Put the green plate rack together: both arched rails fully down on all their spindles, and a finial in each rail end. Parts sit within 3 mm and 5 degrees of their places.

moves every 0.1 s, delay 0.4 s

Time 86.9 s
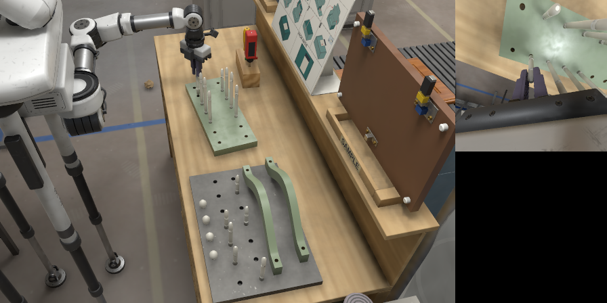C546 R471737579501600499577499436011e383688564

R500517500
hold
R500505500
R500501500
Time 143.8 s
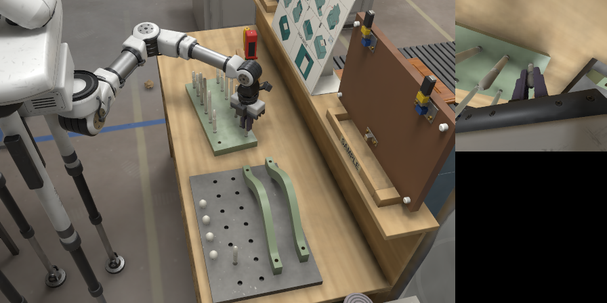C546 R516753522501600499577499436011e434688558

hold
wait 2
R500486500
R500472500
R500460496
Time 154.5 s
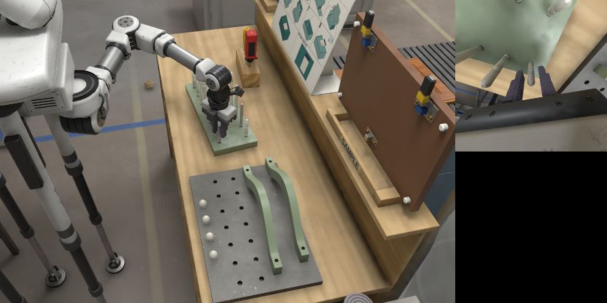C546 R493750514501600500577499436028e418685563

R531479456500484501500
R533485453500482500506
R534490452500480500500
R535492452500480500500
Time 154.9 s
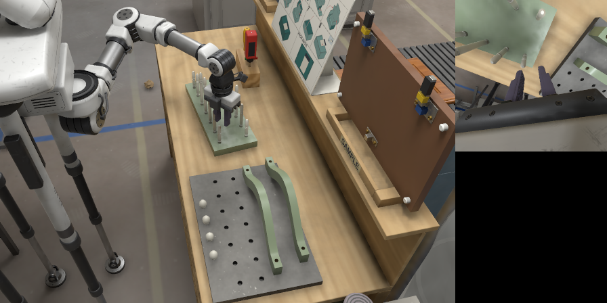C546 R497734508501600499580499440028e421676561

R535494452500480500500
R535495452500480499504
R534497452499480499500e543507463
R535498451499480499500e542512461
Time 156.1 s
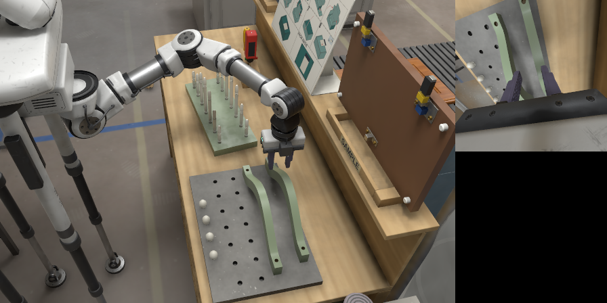C546 R538726451500600499599501516038e474671517

R500501500500500500500
hold
hold
hold
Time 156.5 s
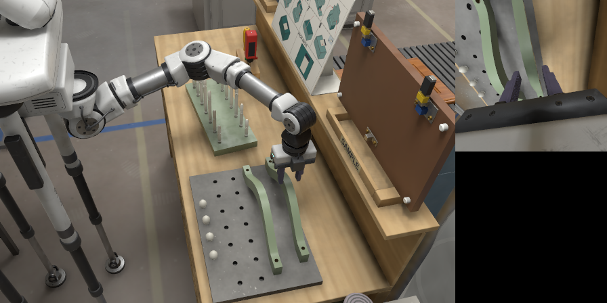C546 R543730444500600498598500520041e479674507

hold
R500513500
R500525500
R500532500
R500528501
R500518500
hold
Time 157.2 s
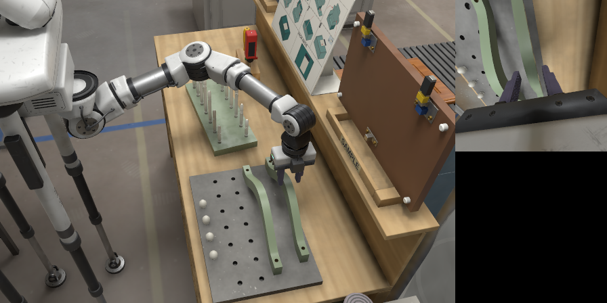C546 R543733444500600499598500520041e479675507

hold
R500500500500500500460
hold
hold
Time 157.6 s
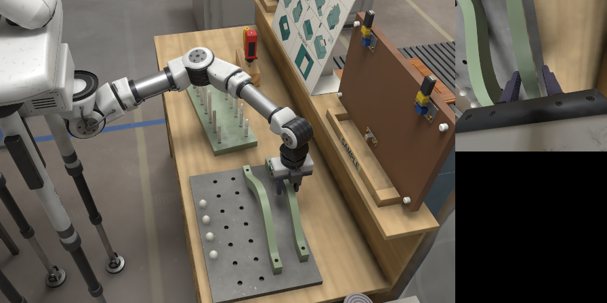C546 R544743444500600499598500520041e480680508

hold
hold
hold
hold
hold
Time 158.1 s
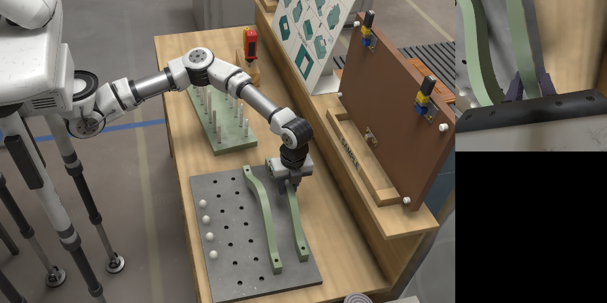C546 R543743444500600499598500520022e480680508

R500487501
R499474503
R497459511
R494453520500499500500
R491453530
R488458536500499500500
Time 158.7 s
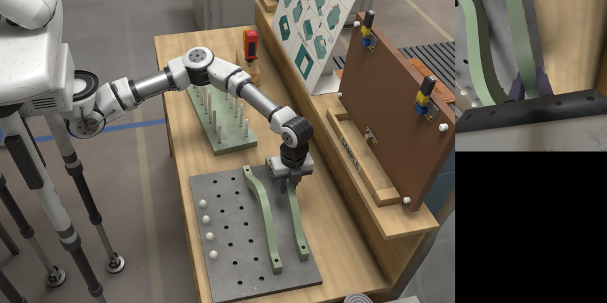C546 R543738445500600498598501520022e480678508

R487464541500498500500
R485467544
R485471546500498500500
R484473547
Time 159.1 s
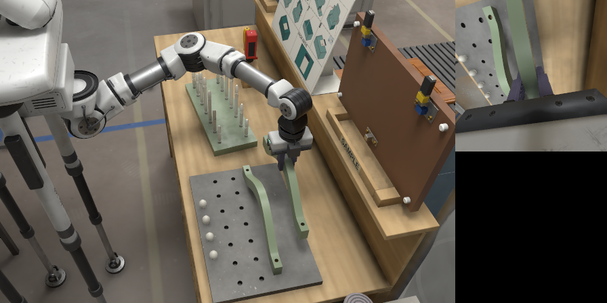C546 R540723453500600498598500521022e476671513

R484476548500498500500
R483477549
R483479550
R483479551500499500500
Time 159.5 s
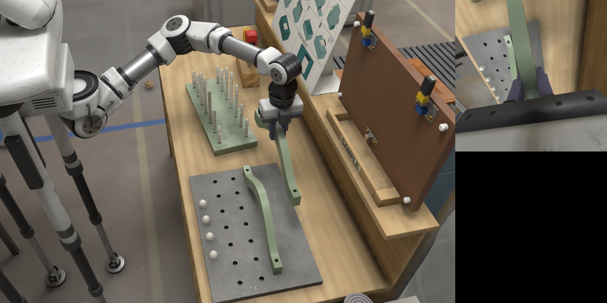C546 R533709473501600498597500523022e463663528

R483480551500498501500
R483482551501498501500
R483483551501498500500
R482485552
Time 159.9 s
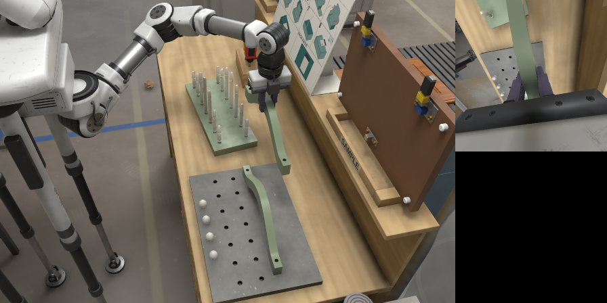C546 R527700493501600498597499524022e451660539

R482487552500498500500
R482489552
R482492552500498500500
R481496553
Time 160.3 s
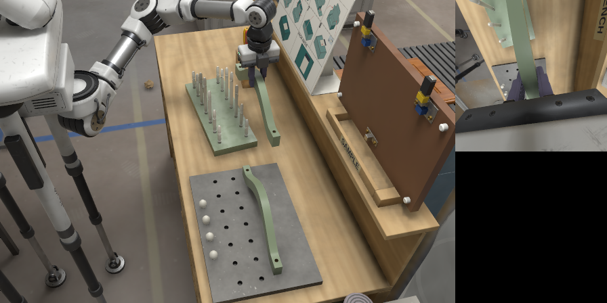C546 R519693514501600499596499527022e439658546

R481502553500498501500
R482507552
R484518548500498500500
R485529543
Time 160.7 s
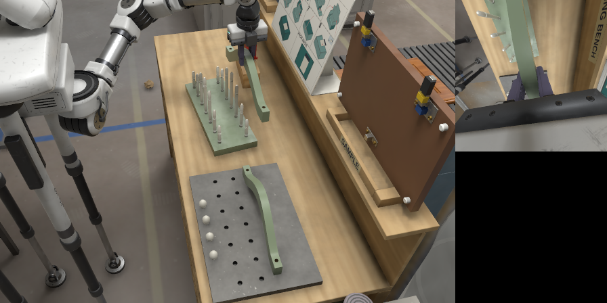C546 R513690532501600499596499529022e430659551

R488540533501499500500
R492546523
R496542511
R498532504
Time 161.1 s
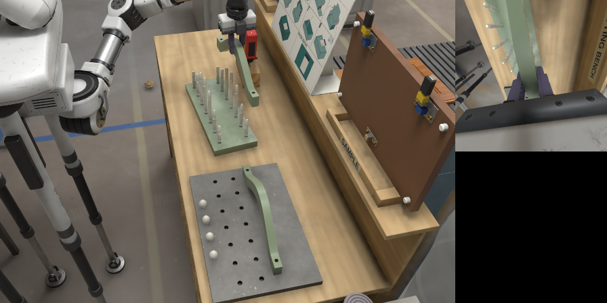C546 R506695552501600499595499531022e421663556

R499517500
hold
hold
hold
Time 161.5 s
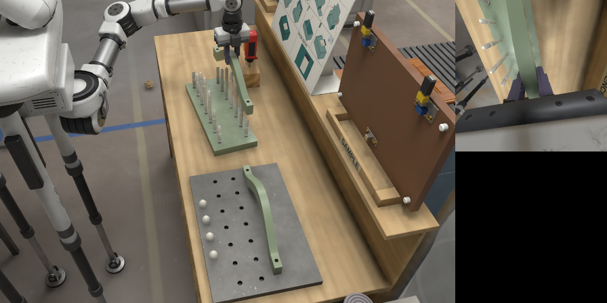C546 R503712561501600500595499531022e415672561

hold
R500506500
R500513500
R500516500
R500514500
R500512500
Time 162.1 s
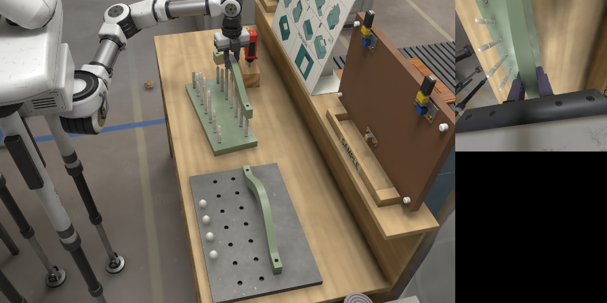C546 R503715561501600500595499531022e415674561

R500512500
R500514500
R500519500
R500517500
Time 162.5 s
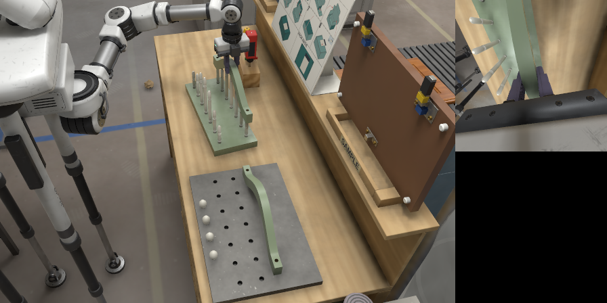C546 R503721561501600500595499532022e414677562

hold
R501509499
R501506499
R501505499
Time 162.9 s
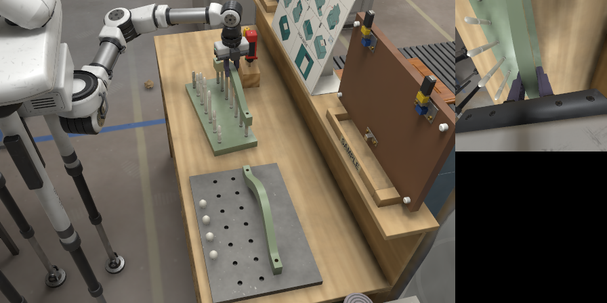C546 R503724561502600500595498532022e414678563

hold
hold
R501505498
R502505497
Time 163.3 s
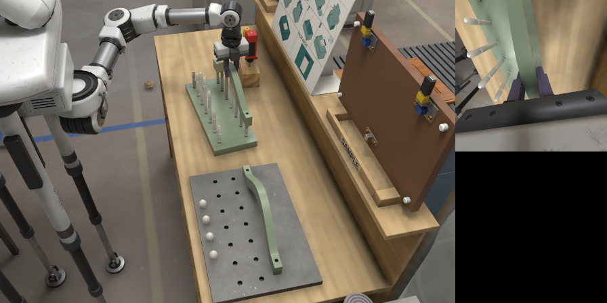C546 R503724561502600500595498532022e414678563

hold
R502505497499500500500
hold
hold
R501506497499500500518
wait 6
R500499500
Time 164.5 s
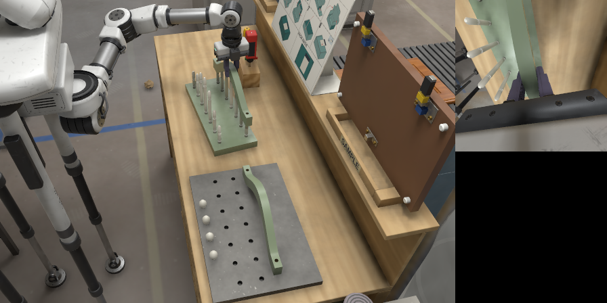C546 R503724561501600500595499532026e414678563

hold
hold
hold
R500487500
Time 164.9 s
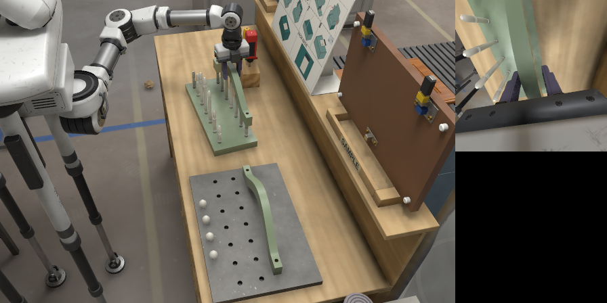C546 R503725560501600499595499532040e414679563

R500474500
R501464498
R501464493
R504473479
R506485463
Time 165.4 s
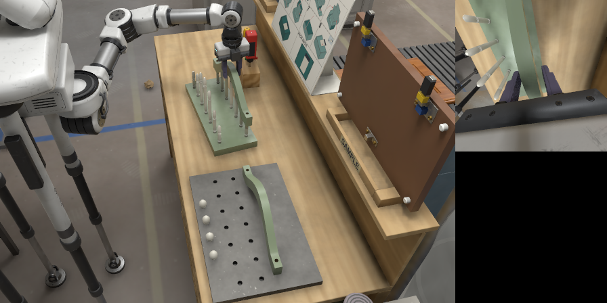C546 R503722560501600499595499532040e414678563

R508496451500501500500
R509500445
R510504444500502500500
R510506443
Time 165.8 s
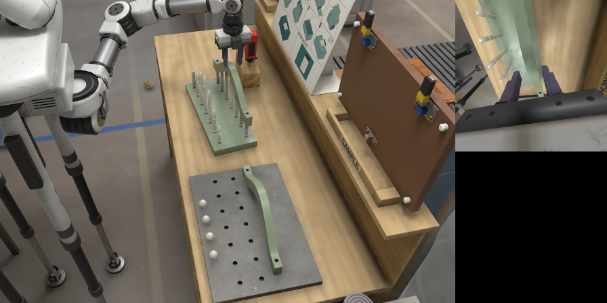C546 R505710552501600499595499531040e417671560

R509507444499502500500e522495491
R509507443499502500500e524494489
R509507444499502500500
R510508444500502500500
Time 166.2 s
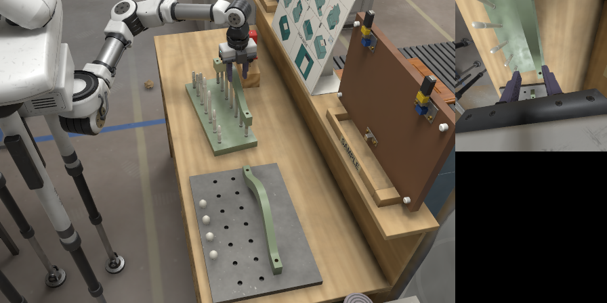C546 R508711530501600500596499530040e424669557

R509508444500502500500
R509508443
R509508443499502500500
R509509444499502500500
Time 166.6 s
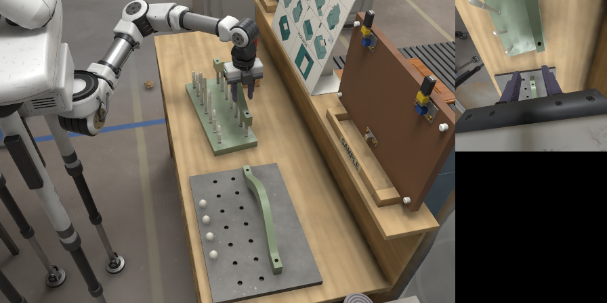C546 R512714508501600499596500527040e435667552

R509509445500502500500
R509509444500502499500
R509509444
R509510444499502500500
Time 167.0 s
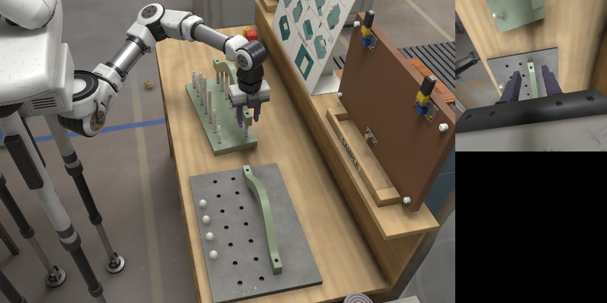C546 R515717488500600499597500525040e445666546

R509510444
R509511444500502500500
R509513446
R508515449
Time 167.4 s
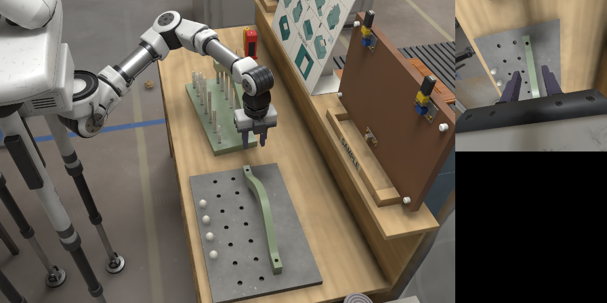C546 R519720465500600499597500523040e459666535

R506517463
R503516477
R502511491
hold
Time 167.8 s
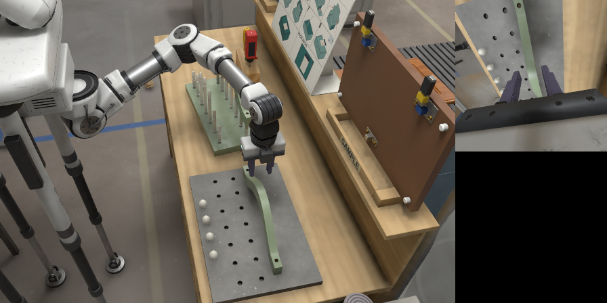C546 R523726441500600499598501521040e474669515

hold
hold
R499513501500501500500
R499526501
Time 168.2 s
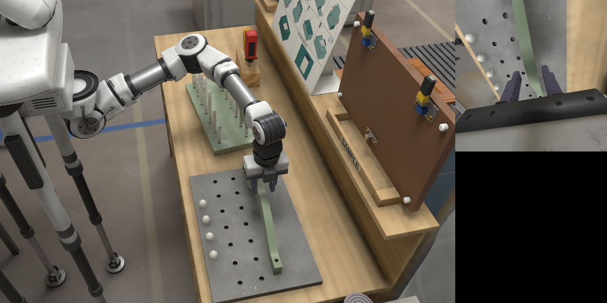C546 R524730435500600499598500521040e477671511

R499532500
R501527500
R500517500
hold
hold
